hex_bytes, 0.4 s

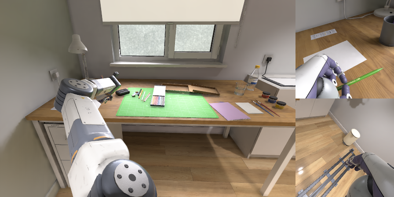R 572 170 -25, 0 100 0, 96 0 29, 96, tips 15 -12 123, 21 106 124, 4 106 125, -13 107 122, -28 104 102. L -274 420 842, 9 87 48, 98 0 -18, 0, tips 17 -35 107, 19 -53 109, 7 -45 63, -10 -42 56, -22 -42 51. Base. Head 73 26. Camera 470, 0 43 90, 100 0 0

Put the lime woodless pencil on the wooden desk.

8008008008008008000008008008008008008008008008008008008008008008006B23E877489780C6D9FEB800800800800800800800800800800800800800800800800800800800800
